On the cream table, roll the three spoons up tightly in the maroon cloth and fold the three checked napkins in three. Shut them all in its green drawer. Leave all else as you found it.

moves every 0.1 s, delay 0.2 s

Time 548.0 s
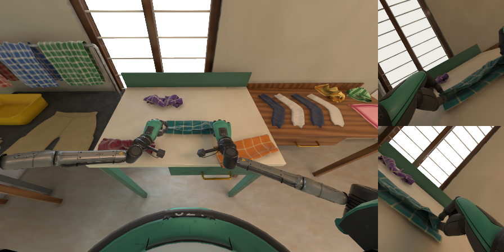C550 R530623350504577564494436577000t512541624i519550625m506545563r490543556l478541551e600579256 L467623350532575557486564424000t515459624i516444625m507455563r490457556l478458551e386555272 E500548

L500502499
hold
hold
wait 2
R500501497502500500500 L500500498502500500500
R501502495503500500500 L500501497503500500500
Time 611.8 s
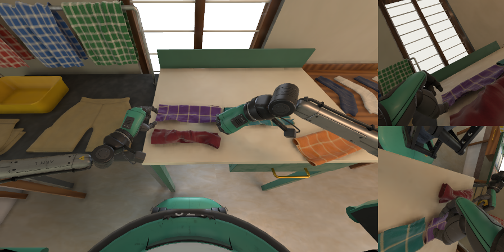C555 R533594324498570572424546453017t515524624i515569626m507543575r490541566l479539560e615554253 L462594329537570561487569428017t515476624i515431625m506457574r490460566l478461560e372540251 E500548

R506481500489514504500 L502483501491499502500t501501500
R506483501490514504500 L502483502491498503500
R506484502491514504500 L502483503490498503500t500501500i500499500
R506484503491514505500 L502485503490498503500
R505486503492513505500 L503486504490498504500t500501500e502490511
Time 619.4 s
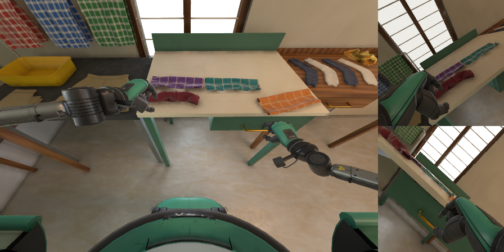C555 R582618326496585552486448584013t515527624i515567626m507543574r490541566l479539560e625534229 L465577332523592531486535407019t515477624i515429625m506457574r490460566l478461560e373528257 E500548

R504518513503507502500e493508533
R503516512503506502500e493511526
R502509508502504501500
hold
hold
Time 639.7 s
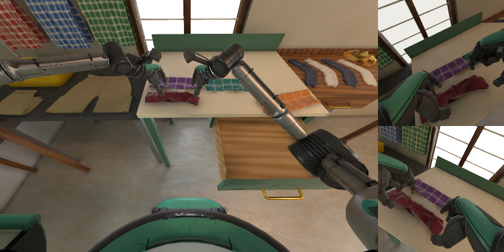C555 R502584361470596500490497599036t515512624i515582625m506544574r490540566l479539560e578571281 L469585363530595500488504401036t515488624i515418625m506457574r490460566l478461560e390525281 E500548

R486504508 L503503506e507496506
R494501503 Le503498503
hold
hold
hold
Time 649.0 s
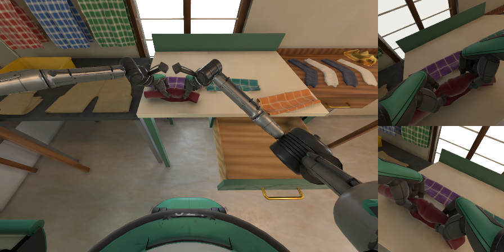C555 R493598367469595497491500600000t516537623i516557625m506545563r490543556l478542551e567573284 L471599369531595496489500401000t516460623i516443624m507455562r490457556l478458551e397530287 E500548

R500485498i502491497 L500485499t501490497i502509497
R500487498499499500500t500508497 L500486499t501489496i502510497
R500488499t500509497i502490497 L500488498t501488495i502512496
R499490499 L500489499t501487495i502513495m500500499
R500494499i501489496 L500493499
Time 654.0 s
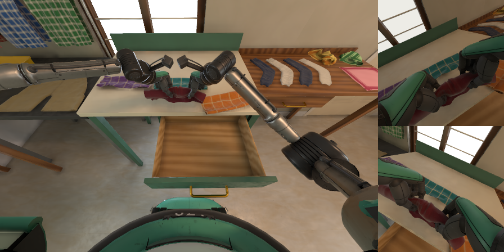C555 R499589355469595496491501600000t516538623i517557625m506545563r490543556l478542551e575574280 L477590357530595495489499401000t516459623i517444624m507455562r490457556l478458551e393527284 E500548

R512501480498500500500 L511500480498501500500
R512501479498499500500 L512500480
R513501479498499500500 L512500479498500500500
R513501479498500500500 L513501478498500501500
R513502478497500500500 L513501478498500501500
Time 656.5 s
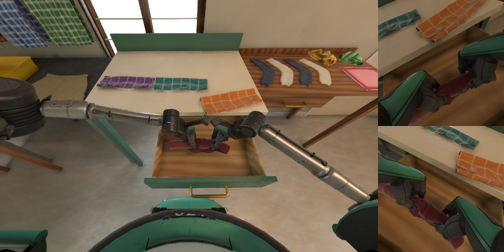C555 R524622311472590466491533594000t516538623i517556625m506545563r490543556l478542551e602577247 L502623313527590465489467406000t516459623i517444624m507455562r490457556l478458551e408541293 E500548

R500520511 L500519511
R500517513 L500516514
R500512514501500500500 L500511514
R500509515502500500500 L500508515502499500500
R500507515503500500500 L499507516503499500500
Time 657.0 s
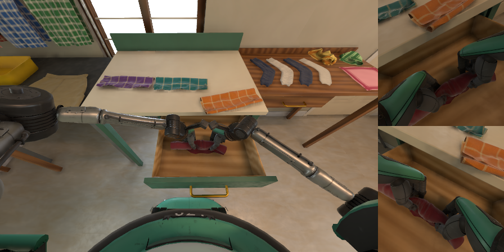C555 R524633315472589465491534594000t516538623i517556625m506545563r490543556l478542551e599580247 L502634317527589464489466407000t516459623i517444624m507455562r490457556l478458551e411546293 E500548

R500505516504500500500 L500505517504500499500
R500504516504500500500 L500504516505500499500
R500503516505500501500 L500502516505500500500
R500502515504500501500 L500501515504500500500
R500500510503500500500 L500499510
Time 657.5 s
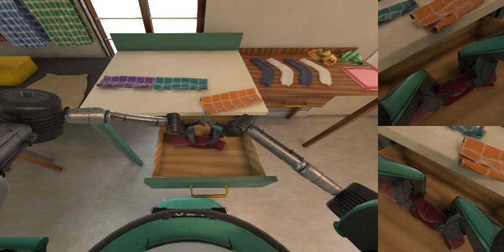C555 R524637324472591469491529595000t516538623i517556625m506545563r490543556l478542551e596582250 L502638326527591469489471405000t516459623i517444624m507455562r490457556l478458551e413549293 E500548

L500499504
hold
hold
hold
hold
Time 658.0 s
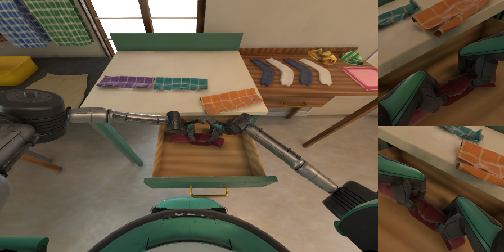C555 R524637327472592473491526596000t516538623i517556625m506545563r490543556l478542551e594583251 L502638329527592472489474404000t516459623i517444624m507455562r490457556l478458551e414549294 E500548

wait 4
R499500500501500500500 L500499501502500499500e500498500
R499500501503500501500 L500500502504500499500
R499500502506499501500 L499500503506500499500
R500501503507499501500 L499501503507500499500
R500501504508500501500 L499501504508500499500
R500501505508500501500 L499501505508500499500
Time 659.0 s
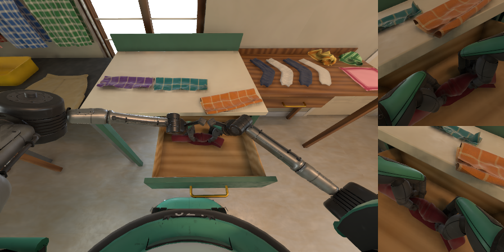C555 R523637328471592475491523597000t516538623i517556625m506545563r490543556l478542551e595583250 L502639330528593475489477403000t516459623i517444624m507455562r490457556l478458551e414550293 E500548

R500501504507500501500 L499500505507500499500
R500501504507500501500t500514495 L500500505507500499500
R500501504507500500500 L500500505507500499500
R500501504507500500500 L500500505507500499500
R500501505507500501500 L499500504507500499500
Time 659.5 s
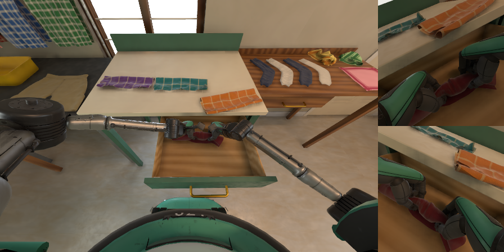C555 R523638331470594487490510599000t516538623i517556625m506545563r490543556l478542551e595583247 L502639333530595487489490401000t516459623i517444624m507455562r490457556l478458551e412553291 E500548

R500501505506500501500 L500500505507500499500
R500501505506500501500 L500500505506500499500e500504498
R500500504506500501500 L500500506506500499500e500504499
R500500505506500501500 L500500505506500499500e500505498
R500501505506500500500 L500501505506499499500
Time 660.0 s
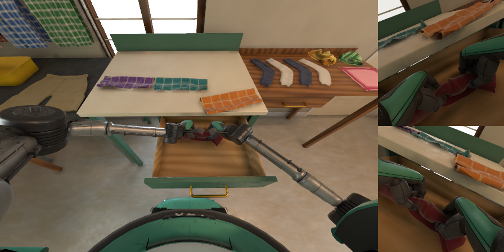C555 R523639334469595499491498600000t517538623i517556625m506545563r490543556l478542551e595584245 L502640336531595499488503401000t516459623i517444624m507455562r490457556l478458551e411556290 E500548

R500501505505500500500 L499500505506500499500
R500502505505500500500 L499501505505500499500
R500501506505500501500t500508497i501491496m500500499 L499501505505500500500
R500501505505500501500t499503499i500496498 L500501505504500500500
R500501505505500500500 L500501505504500499500
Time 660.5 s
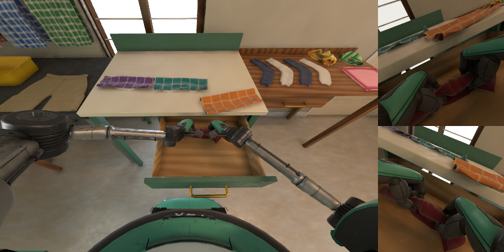C555 R523639337468594509491488599000t517540623i517554624m506545563r490543556l478542551e594586243 L502640339533594509489513402000t516459623i517444624m507455562r490457556l478458551e411559288 E500548

R500501505504500500500m500500501 L500501506505500499500
R500501505504500500500i501495499 L500501505505500500500
R500502505504500501500r500500501 L500501505504500500500
hold
R501501501501500500500t500505499i501494498
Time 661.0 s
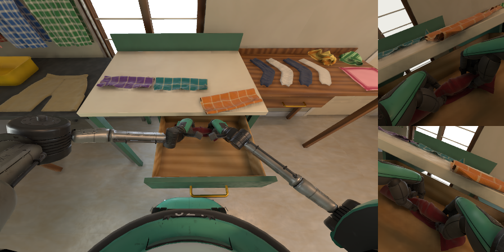C555 R523639340467593516491480598000t516540623i516554624m506545563r490543556l478542551e593587242 L502640342533593516489521403000t516459623i517444624m507455562r490457556l478458551e411562287 E500548

Rt500507498i501493497r500500499
Rt500508497i501491496
Rt500510497i501489496
Rt500512496i502487495m500500499
Rt501513495i503486494
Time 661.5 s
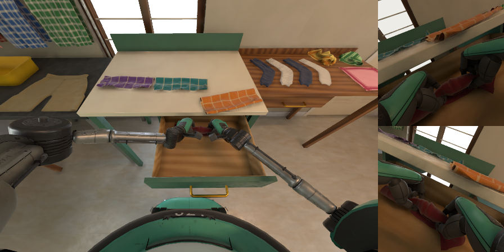C555 R523640341467593518491477597000t516540623i516554624m506545563r490543556l478542551e592587241 L502640343534593518489523403000t516459623i517444624m507455562r490457556l478458551e412562287 E500548

Ri503485494
hold
R500501501t500513495 L500501501
R500500501i501486494
R500500501t500512495 L500500501
Rt500512496i501487495 L500500501500499500500
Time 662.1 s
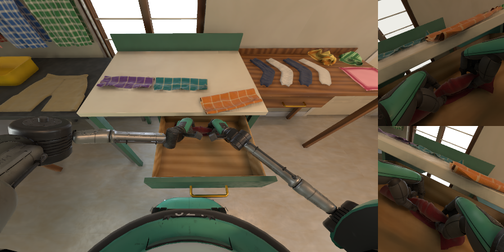C555 R523640341467593518491477597000t517540623i518554625m506545562r490543556l478542551e592587241 L502640343534593518489523403000t516459623i517444624m507455562r490457556l478458551e411562287 E500548

R501499501t500508497i501491496m500500502r500499502l500499501 Lt500489496i501510496
R501499501t499500500i500499500m500499507r500499503l501498505 Lt500490496
Rt499495501i499505501m500500507r500498508 Lt500494498i500507498m500500502r500501502l500501501
R500499501t499494501i499506501m500499509r500499505l501499507 L500499500t499502500i499500500m500501507r500502506l501501503
R500498500t499492501i499508500 Lt499508501i499495501m500500507r501503507l501503506
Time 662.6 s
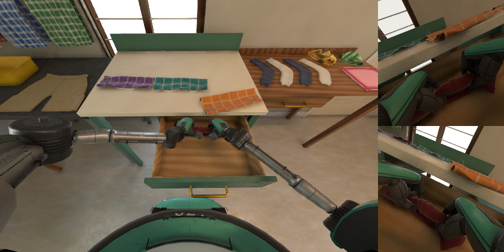C555 R524639341467593518491478597000t516539623i516555625m506544567r490542559l479540554e592587242 L502640343533593518490523403000t516459623i517444624m507455562r490457556l478458551e412562287 E500548

R500498500i500503500r500500502l500499502 L500498500t499509501m500501509r500501507l501502506
Rt499490501i499505500m500500502l500500501 Lt499513501i499491501
R500499500i500502500m500500501r500500502 L500499500t499510501i499497500r500499503
R500498500t500487500i500507500r500500502 L500499500t500514501i500493500r500500502l500500502
Rt500492500i500502500 L500499500t500510501i500498500
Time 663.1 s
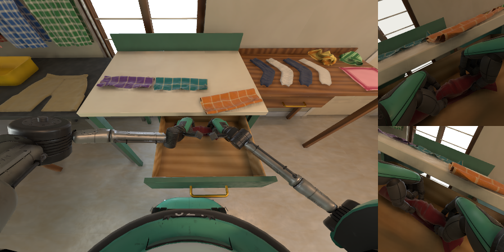C555 R524639341467593518491477597008t515530624i515563625m506543574r490540564l479539559e592587242 L502640343533593518489523403006t515468624i515437625m507457573r490460565l479461558e411562287 E500548

R500498500t500489499i500507500 L500499499t500515500i500493500
Rt499494500i499503500 L500499499t499510500i499497500
R500498500t500489499i500508500 L500498500t499514499i500492500
R500498500t500493500i500511500 L500498500t499518499i500489500
Rt500496500i500510500 Lt499516499
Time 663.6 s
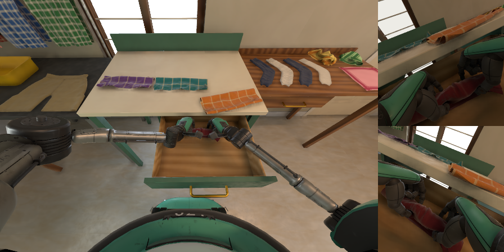C555 R524638341467593518491478597024t515518624i515569625m506544575r490540566l479539560e593587242 L502639343533593518489523403022t515481624i515430625m507456574r490460566l478461560e411562287 E500548

Rt500500501 Lt500512499
Lt499506500
Lt499503501
Lt499501501
Lt499499501
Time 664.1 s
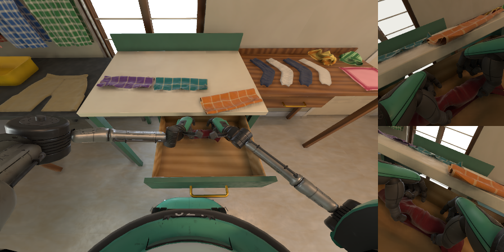C555 R524637341467593518491478597034t515513625i515580625m506544575r490540566l479539560e593587242 L502638343533593518490523403041t515495623i515420625m507457574r490460566l478461560e411561287 E500548

Lt499498500
Lt499497500
Lt499501500
R500498499502500500500 L500499500503500500500t499495501i500505500r500500499l501500499e501500500
R500496498506500500500 L500497499507500500500t500488500i501512499m500500498r500500497l501500498e499503498
R499494497510500501500i500501500 L500495498511501499500t500486499i501513498m500500497l501500497
R499493495511500501500 L500494496512501499500t500499500i500494500m500500501r500500501l500500501
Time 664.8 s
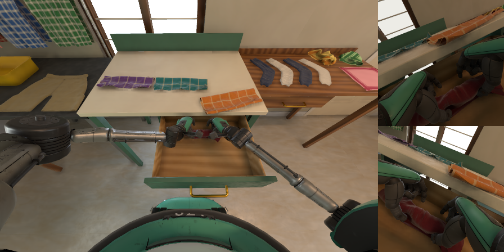C555 R524637341467592519491477597034t515513625i515580625m506544575r490540566l479539560e593587241 L502638343533592518489523403039t515492624i515421625m507457574r490460566l479461560e411561287 E500548

R500491495510500501500 L500491496510500499500t500505500
R500491495508500501500 L501491495507500499500i499489501l500500502
R499490493 L500491493504500499500
R499491489 L500491489t500499500i499500500
R500490485 L500490485500500500500t500499500
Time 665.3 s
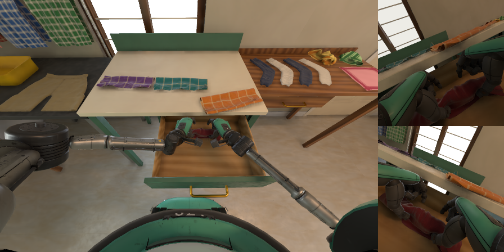C555 R524634340466588533491462592034t515513625i515581625m506544575r490540566l479539560e591589233 L502635342535588532489538408032t515486624i515421625m507457574r490460566l479461559e409564284 E500548

R500490481498500499500i500499500e510493489 L500490481498500500500i500501500e493494499
R500489480497500499500t500504500i500496500m500500499e511492492 L499489481497500501500
R499488483497500500500t500501500i500499500 L499488483497500501500
R498488485497500500500t500503500i500497500 L499487484497500501500
R498485487496500500500t500500499i500501500 L498485487496500500500
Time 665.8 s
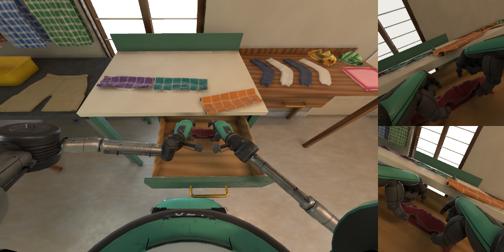C555 R523628332466588533491462592033t515513625i515580625m506544574r490540566l479539560e594587227 L502629334535588533489538408033t515486624i515420625m507457574r490460566l479461560e405563283 E500548

R499484488495500499500i499500500m500500501 L499485488495500500500t500497500i501503500
R499484490495500499500i499500500 L498484489495500500500t500492499i501508499m500500498r500500498l500500498
R499484491495500500500i500499500 L499484490495500501500t500498500i500502500m499500500r500500499l501500500
R499484492495500500500t500500501 L499484492495500501500r500500501l500500501e495487504
R499484493495500500500t500501501 L499484494495500501500m500500501r500500501l500500501
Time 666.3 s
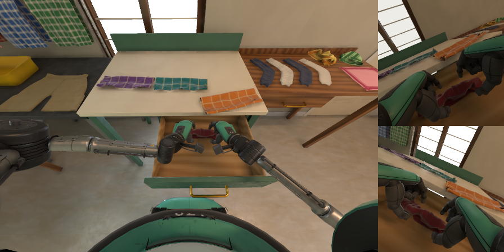C555 R523621325467590527491469594031t515515624i514579625m506543574r490540566l479539560e598584226 L501622327534590527489532406029t515484624i515423625m507456574r490460566l479461559e402559282 E500548

R499484495495500499500i500499500 L499485494495500501500
R499485496495500499500 L500486495495500500500
R498487496496500500500 L499487496496500500500
R499491497497499500500 L499491497497501501500
hold
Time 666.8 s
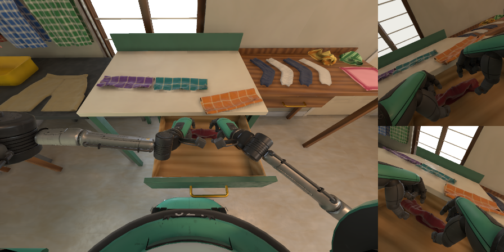C555 R522614322468592520491476597030t515516625i515578625m506544575r490540566l479539560e601582229 L501615324533592520489524404029t515484624i515423625m506457574r490460566l479461560e400554284 E500548

R500499500
hold
hold
R499493501500501500500 L497493501500499500500
R499483502500502499500t500501500 L493483502499498501500t500499500
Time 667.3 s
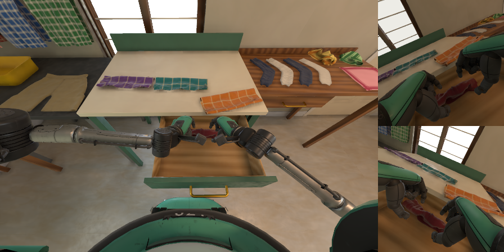C555 R522611321468593516490480597030t515516625i515577625m506544575r490540566l479539560e602581231 L500612323532593516488521403029t515484624i515423625m506456574r490460566l479461560e399552284 E500548

R498474505499502498500 L489474504499498502500i500501500e491482500
R497471507499502497500i500499500 L486470505499498502500i500500501e490479499
R496470510499503497500 L484469507499497502500i500501500e489479498
R496472511499503497500e490503528 L483470508498497503500
R495476514499502497500t500501500 L482475511498498503500
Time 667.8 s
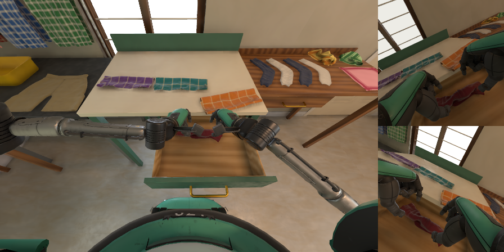C555 R521602323470594516492481598029t515517625i515577625m506544575r490540566l479539560e600582236 L496604324530594516490520402028t515483624i515423625m506456574r490460566l479461560e396547284 E500548

R495482517499501497500i500499500 L481481514499499503500
R493488522498501497500 L479488518498499504500t500497500i500503500
R492490527498501496500t500501500 L477491525498499504500t500492499i500508499m500500498r500500498l500500498
R492491534498501496500i500499500 L475492533498499504500t500497500i500503500m499500500r500499500l501500500
R492493540498500496500 L475494539498500503500t500501500i500499500m500500501r500500501
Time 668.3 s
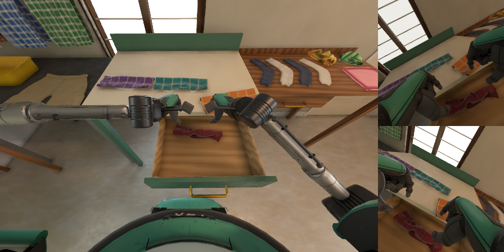C555 R519591332476596515495484599027t515517625i515576626m506544575r490540566l479539560e594584250 L486592331524596514493516402026t515482624i515425625m506457574r490460566l479461560e390538281 E500548

R491494544498500497500t500501500i500499500 L476493545498500503500r500500501l500500501e501488502
R491494547498500497500i500499500 L477494549498500503500e505488506
R492495548498501497500t500501500 L478495550498500503500
R492497548498501497500 L479497549498499503500
R493499545498500498500 L481499547498499503500
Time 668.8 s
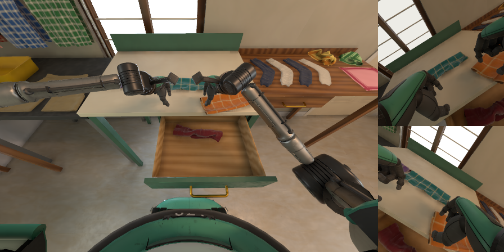C555 R515589351482598511494488599026t515518625i515575626m506544575r490540566l479539560e582581268 L475589351519598510492512401024t515481624i515426625m506457574r490460566l479461560e389533280 E500548

R495500543498500498500 L484500544498500503500
R497503540498500498500 L486503541498500502500e517497515
R497506538498500498500 L488506539498500502500
R498510536498500499500 L489509537498499502500
R498512535498501499500 L491511535497499501500
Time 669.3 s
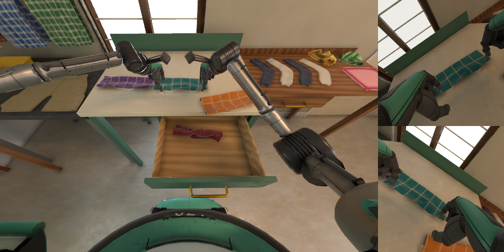C555 R512588375487599505494494600025t516519625i515575626m506544575r490540566l479539560e569573283 L465589376514599505492507401025t515481624i515426625m506457575r490460566l478461560e396531287 E500548

R499514532498501499500 L492512533498500501500
R499513530498500499500 L494513531498500501500
R500513527499500499500 L495513528
R500512524499500499500 L496513525498499501500
R501510517 L497508518
